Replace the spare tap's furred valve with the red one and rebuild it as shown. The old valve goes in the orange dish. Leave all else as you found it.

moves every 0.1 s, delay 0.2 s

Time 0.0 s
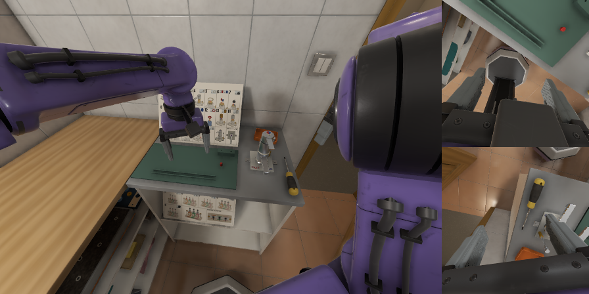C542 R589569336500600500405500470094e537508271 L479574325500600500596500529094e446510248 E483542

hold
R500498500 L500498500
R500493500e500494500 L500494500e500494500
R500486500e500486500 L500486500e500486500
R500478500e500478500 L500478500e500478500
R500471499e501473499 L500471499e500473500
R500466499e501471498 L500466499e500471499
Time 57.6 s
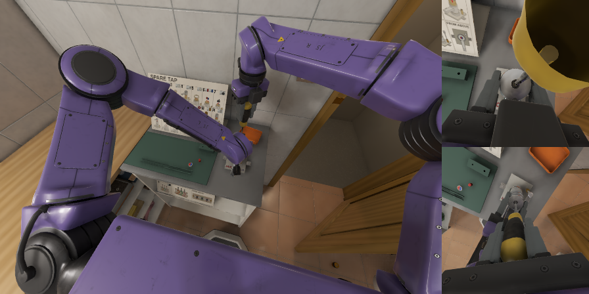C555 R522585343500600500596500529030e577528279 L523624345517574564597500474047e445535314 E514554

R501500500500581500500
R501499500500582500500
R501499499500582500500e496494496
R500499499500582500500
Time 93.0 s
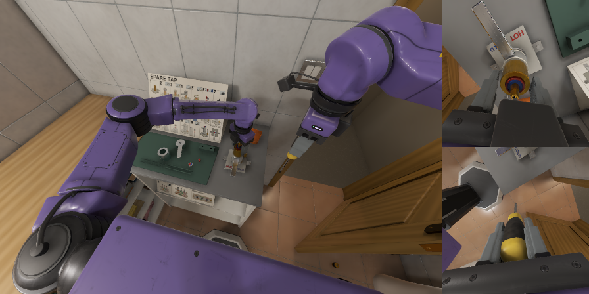C555 R551573302500600500554500584030e613521246 L523633344500600500440500580052e442566322 E514554

L500501500500500500490
L500501500500496500490
L500500500500475500490
L500500500500451500500e502486499
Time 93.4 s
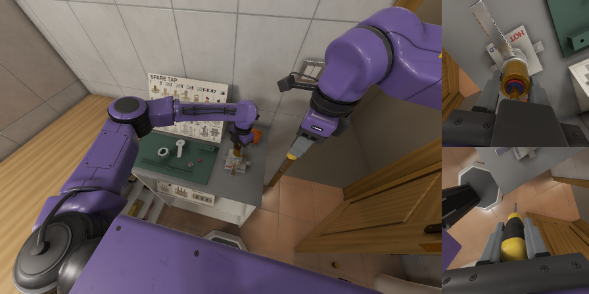C555 R551574303500600500554500584030e613521246 L523634344500600500440500580045e443566323 E514554

L500500500500430500500
L500500500500421500500e505479498
L500500499500418500500
L500500499500417500500e507479497
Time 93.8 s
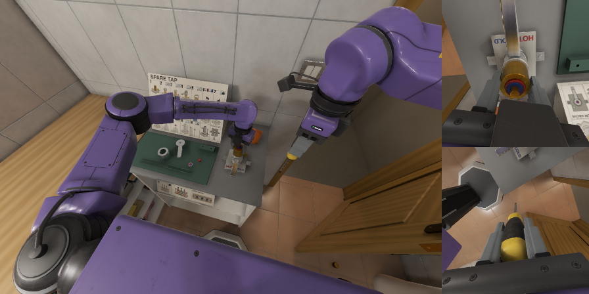C555 R551573303500600500554500584030e613521246 L523634344500600500409500541045e443563322 E514554

L500500499500417500500
L500500499500418500500e508477495
L500500500500418500500
L500500500500418501500e511476493
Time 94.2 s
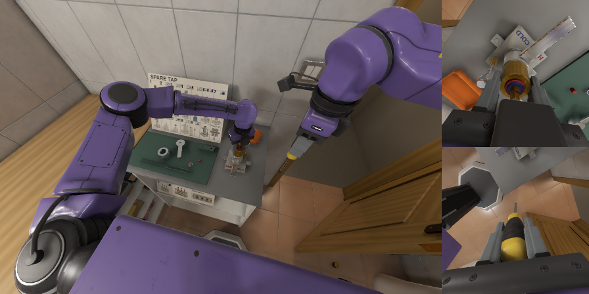C555 R551573303500600500554500584030e613521246 L523634344500600500411500454045e445555321 E514554

L500500500500417501500
L500500500500417501500e514476491
L501500500500417501500
L501500501500418501500e517477489
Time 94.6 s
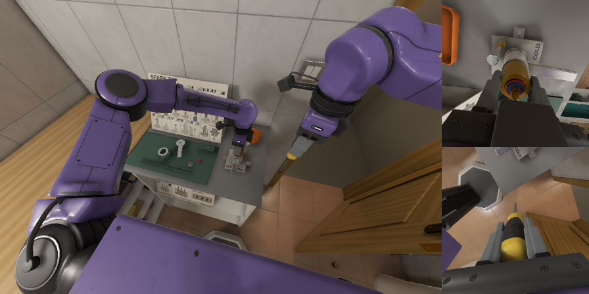C554 R551573303500600500554500584030e613521246 L523634344501600500480500402045e449548320 E514554

L500500501500418501500
L500500501500418500500
L500500501500417500500e522476484
L500500501500417500500
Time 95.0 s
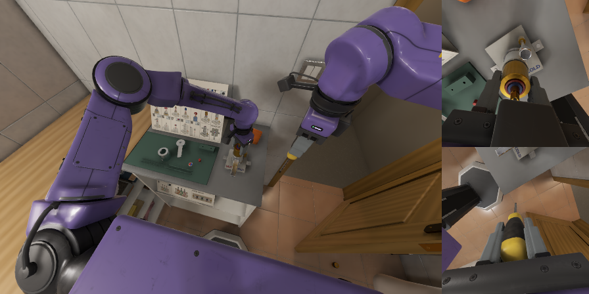C554 R551573303501600500554500584030e613521246 L523634344500600500564500423045e454540316 E514554

L500500502500417501500e524481482
L500500502500418501500
L500500502500418501500
L499500502500418501500e528485479
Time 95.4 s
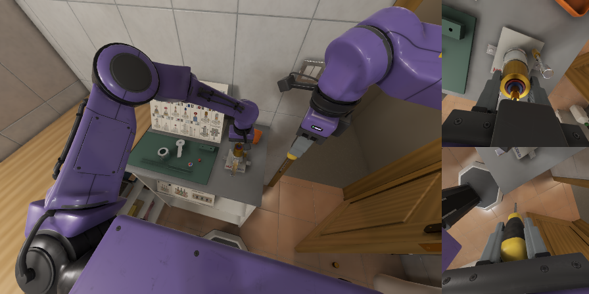C554 R551573303500600500554500584030e613521246 L523634343501600500600499503045e460532311 E514554

L499500502500417501500
L499500502500421501500
L499500502501442501500
hold
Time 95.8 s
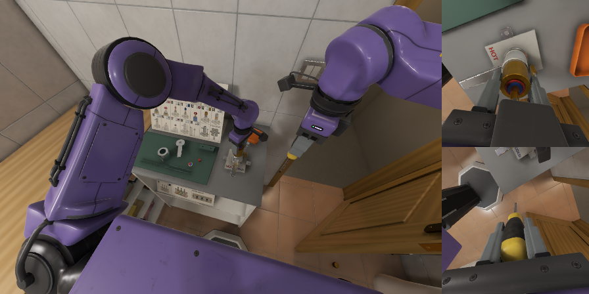C554 R551573303500600500554500584030e613521246 L523634343501600500551500586045e471526303 E514554

hold
L499500502500497501500
hold
hold
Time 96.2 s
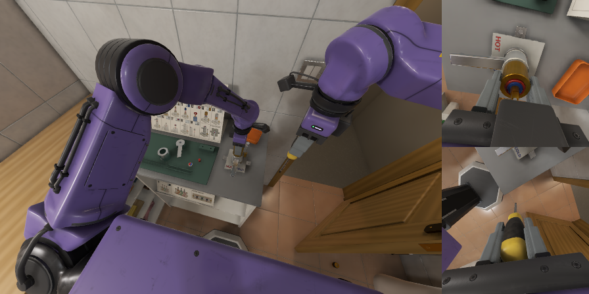C554 R551573303500600500554500584030e613521246 L523634343501600500525500597045e474525300 E514554

hold
L500500501500500500500
hold
hold
hold
L500500500500500500500
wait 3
